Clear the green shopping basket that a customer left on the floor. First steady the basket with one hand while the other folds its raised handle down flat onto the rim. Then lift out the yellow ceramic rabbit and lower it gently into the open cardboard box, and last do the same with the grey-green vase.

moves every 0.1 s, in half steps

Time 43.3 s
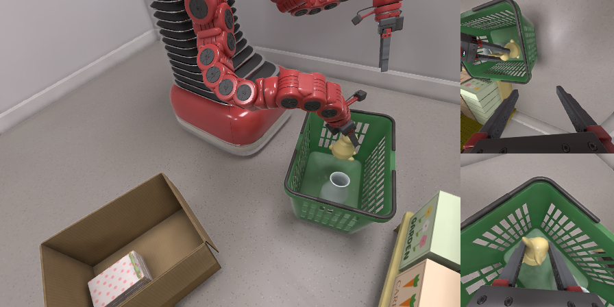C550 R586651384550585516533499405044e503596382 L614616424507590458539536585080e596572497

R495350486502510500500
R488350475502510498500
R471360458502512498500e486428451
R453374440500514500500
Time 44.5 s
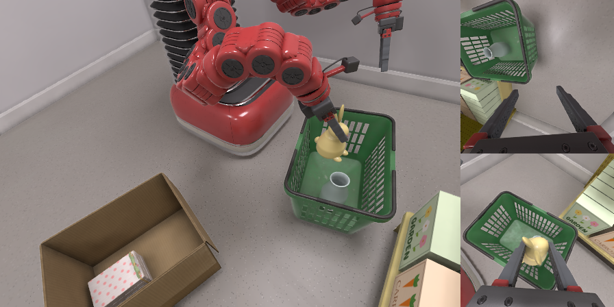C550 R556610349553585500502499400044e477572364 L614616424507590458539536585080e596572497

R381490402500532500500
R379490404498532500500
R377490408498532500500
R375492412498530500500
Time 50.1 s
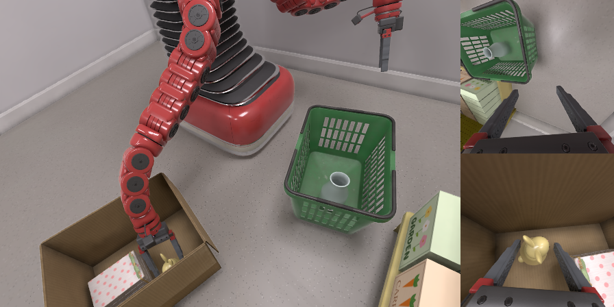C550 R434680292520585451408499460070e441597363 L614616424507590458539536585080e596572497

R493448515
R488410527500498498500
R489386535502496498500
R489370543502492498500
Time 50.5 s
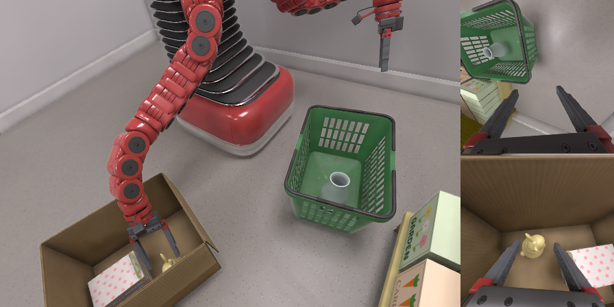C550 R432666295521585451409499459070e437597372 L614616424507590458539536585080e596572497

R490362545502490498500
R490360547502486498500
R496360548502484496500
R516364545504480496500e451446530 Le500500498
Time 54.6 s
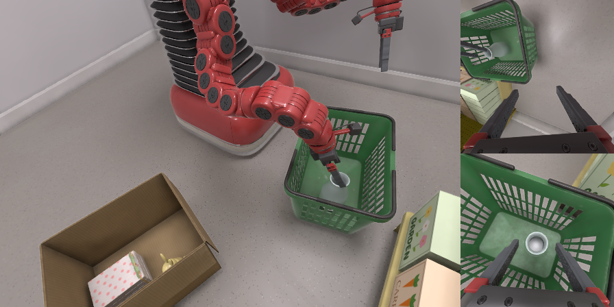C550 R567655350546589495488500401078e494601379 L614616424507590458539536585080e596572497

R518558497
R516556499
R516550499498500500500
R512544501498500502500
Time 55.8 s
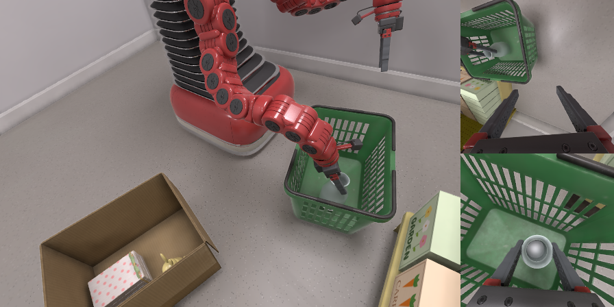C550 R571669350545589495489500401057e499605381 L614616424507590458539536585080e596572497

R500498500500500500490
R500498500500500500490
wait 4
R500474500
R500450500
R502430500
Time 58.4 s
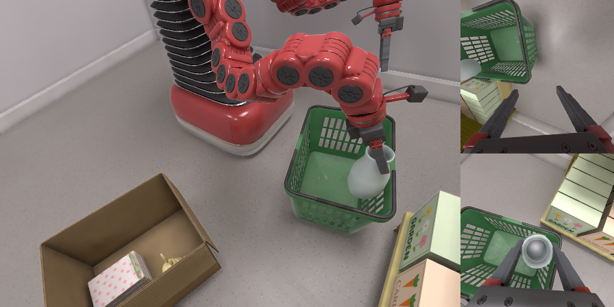C550 R576615331545589491480500402057e508575361 L614616424507590458539536585080e596571497

R415430411498524500500e435426463
R393456411498526500500e422456474 Le500500498
R380480416500524500500e415476479
R371498426500524500500e409492485
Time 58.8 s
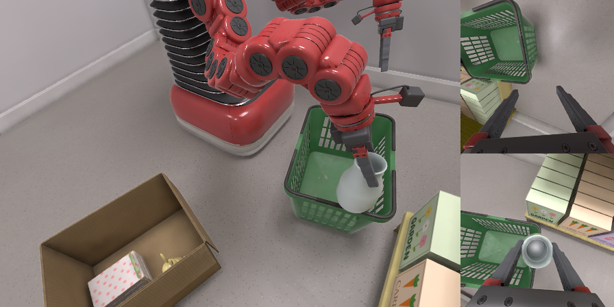C550 R561607317543589485467500406057e497566356 L614616424507590458539536585080e596571497

R365500433500524500500e405500486
R360498445498524500500
R357496455500524500500
R354494464500522500500
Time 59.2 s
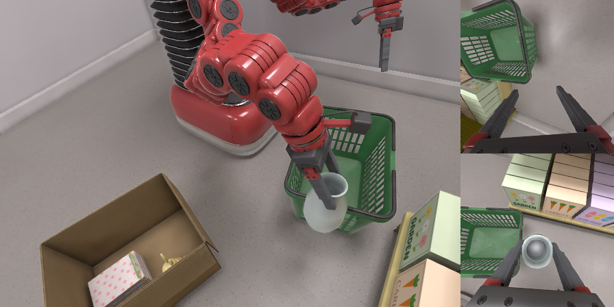C550 R539607307541589479454500411057e480566355 L614616424507590458539536585080e596571497

R354492472500522500500e397504508 Le500500496
R351490480500522502500
R351488486500522500500
R350486496500522500500
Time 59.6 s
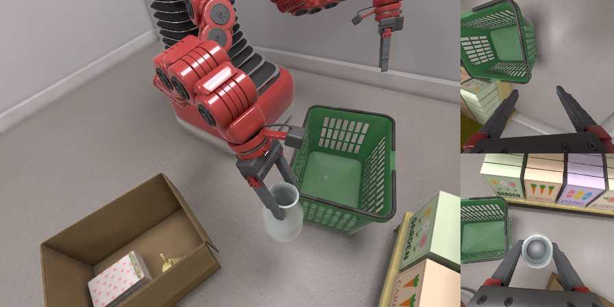C550 R515607303538589474443500418057e463565357 L614616424507590458539536585080e596571497

R349486502500522500500
R349486508500522500500
R351486512502520500500e405498539 Le500500496
R352486516502520500500e409504539 Le500502498
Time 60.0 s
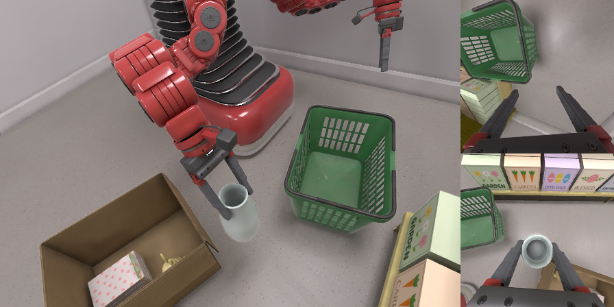C550 R490605303535589470434500425057e446564364 L614616424507590458539536585080e596571497

R352486520500518500500
R354484524500518502500
R355484527500514500500
R355488529500514502500
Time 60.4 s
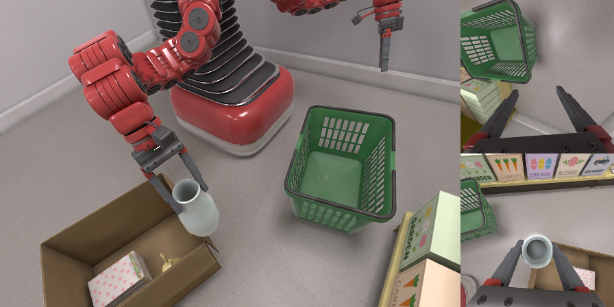C550 R467603307531589467427500432057e431564371 L614616424507590458539536585080e596572497

R355496531500510500500
R357514531500508502500
R363534531500508500500e446526548 Le500498500
R379564529e460544545
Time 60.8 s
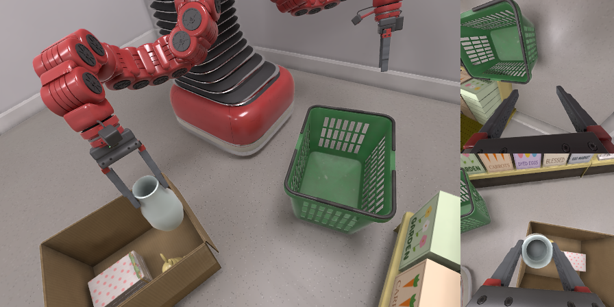C550 R443605311529589465423501436057e421564379 L614616424507590458539536585080e596571497

R402590526e475560542
R432614525500502502500
R454632522
R474640520
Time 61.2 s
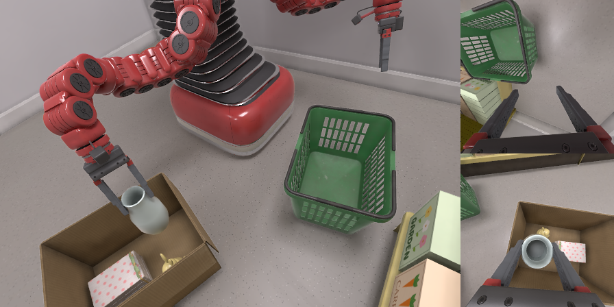C550 R430622315529589464422500437057e418575386 L614616424507590458539536585080e596571497

R489642517
R497644514500502500500
R503642510
R503636508
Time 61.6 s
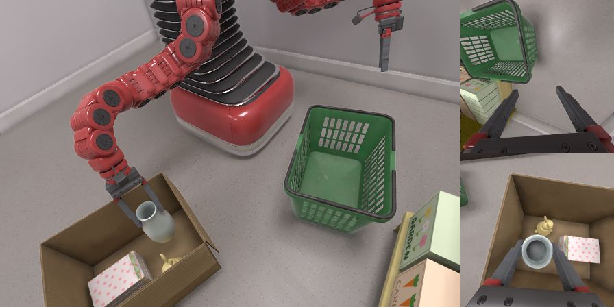C550 R428646317529589464422500438057e422588389 L614616424507590458539536585080e596571497

R504622504
R506594500
R504566500502502502500
R506540498
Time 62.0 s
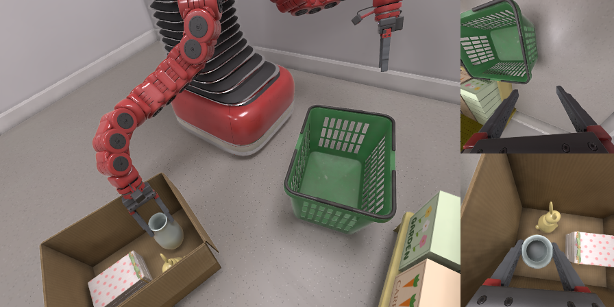C550 R428664318528589464421500438057e427596388 L614616424507590458539536585080e596571497

R504526498
hold
hold
hold
R500500500500500500521
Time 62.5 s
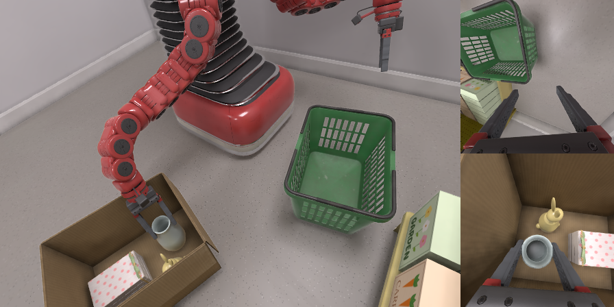C550 R429668317528589465421500439057e428598387 L614616424507590458539536585080e596571497

hold
hold
hold
hold
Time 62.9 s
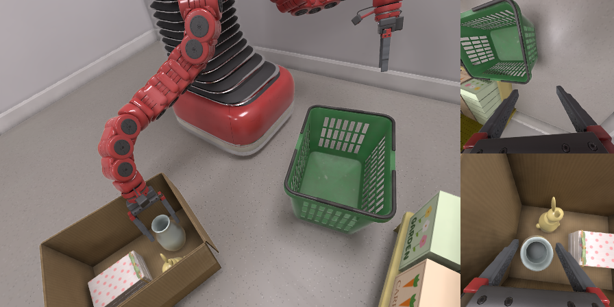C550 R429668317528589465421500439078e428598387 L614616424507590458539536585080e596571497

R500498500
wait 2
R498476498
R496450498
R490416501
R484392505
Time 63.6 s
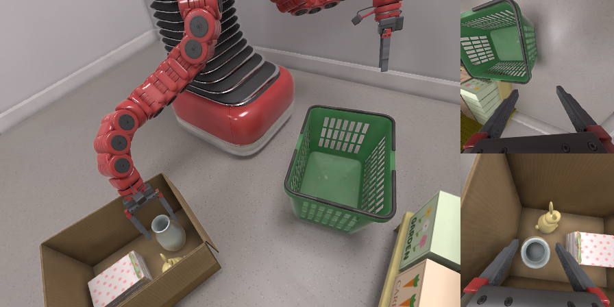C550 R428662317527589465421500439078e426595388 L614616424507590458539536585080e596571497

R481376511498500498500
R479368512
R479370512
R479378512498500496500
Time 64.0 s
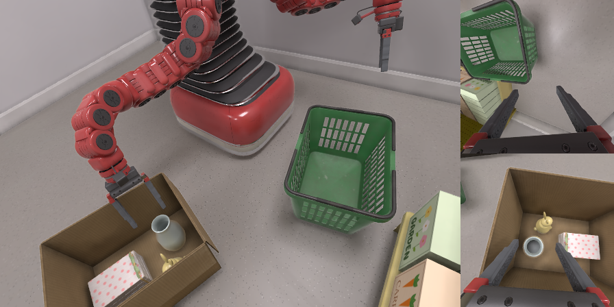C550 R425642319527589464421499439078e420585391 L614616424507590458539536585080e596571497

R481398511
R487424511498500498500
R491454507498500498500
hold
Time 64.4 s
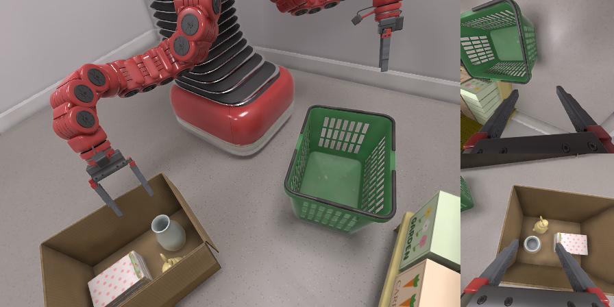C550 R423628320528588462421499439078e415578392 L614616424507590458539536585080e596571497

hold
R500496500
hold
hold
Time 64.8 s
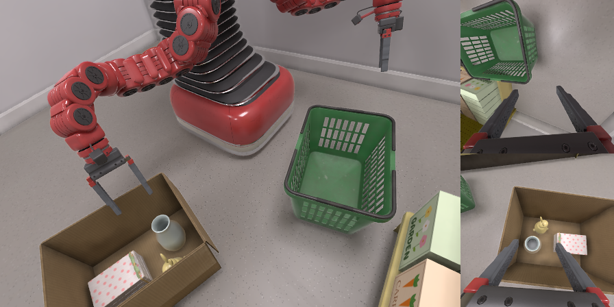C550 R422627320529588462421500439078e415578392 L614616424507590458539536585080e596571497

hold
hold
hold
hold
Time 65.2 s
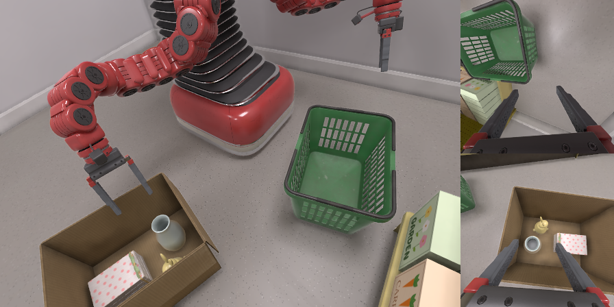C550 R422627320529588462421500439078e415578392 L614616424507590458539536585080e596571497

hold
hold
hold
hold
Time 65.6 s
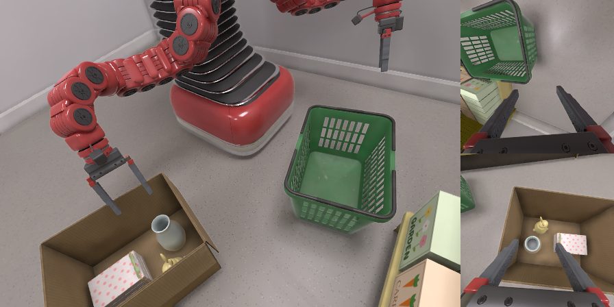C550 R422627320529588462421500439078e415578392 L614616424507590458539536585080e596571497

done
